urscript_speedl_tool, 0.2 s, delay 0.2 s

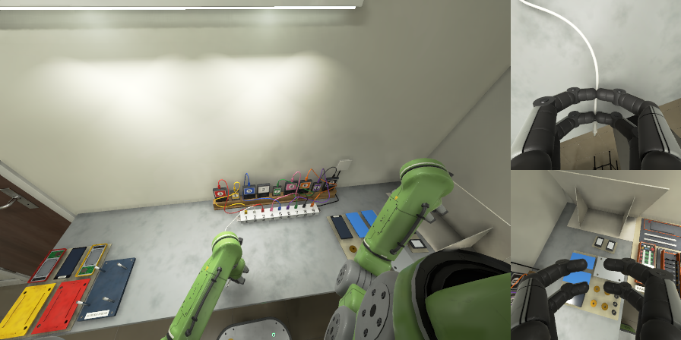R 532 477 328, 59 77 25, 40 -1 -92, 20, tips 18 -18 130, 18 18 130, -18 18 130, -18 -18 130. L -86 750 198, -2 100 2, 93 2 -36, 0, tips 19 7 132, 18 -6 131, -18 -8 131, -18 7 131. Base. Camera 801, 0 69 72, 100 0 0

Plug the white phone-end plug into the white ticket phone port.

speedl(in_tool([0.000, 0.000, 0.000, 0.00, 0.00, 0.00]), a=5) # right
rq_move(213) # right
set_thumb([0.000, 0.000, 0.000]) # right
set_index([0.000, 0.000, 0.000]) # right
set_middle([0.000, 0.000, 0.000]) # right
set_ring([0.000, 0.000, 0.000]) # right
speedl(in_tool([0.003, 0.002, 0.057, 0.00, 0.00, 0.00]), a=5) # left
rq_move(254) # left
set_thumb([0.000, -0.005, -0.005]) # left
set_index([0.000, 0.005, -0.005]) # left
set_middle([0.000, 0.005, -0.005]) # left
set_ring([0.000, -0.005, -0.005]) # left
set_base([0.000, 0.000, 0.00])
